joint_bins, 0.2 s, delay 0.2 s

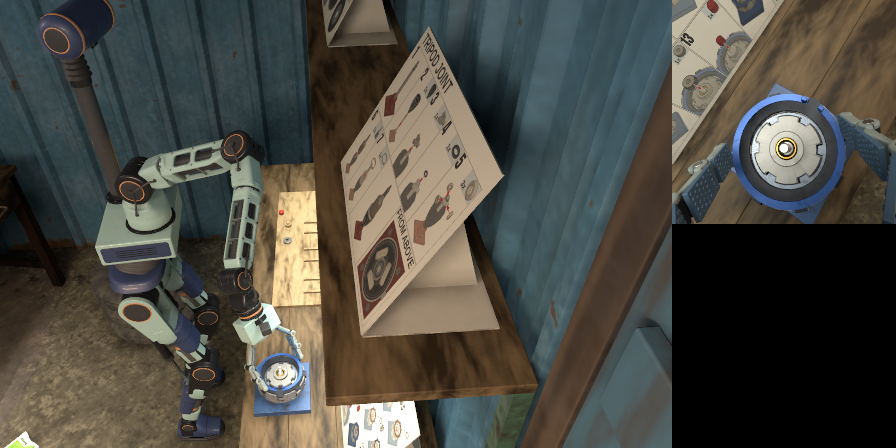R joints 14 66 -60 103 -78 -46 -76, 385 -511 903, 30 -36 -88, -76 -65 0, 115. Torso joints 419. Base. Camera 434 -1378 2135, 9 75 -65, 99 -14 -2

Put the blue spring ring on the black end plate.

129 130 130 127 130 129 127 190 128 128 128 128
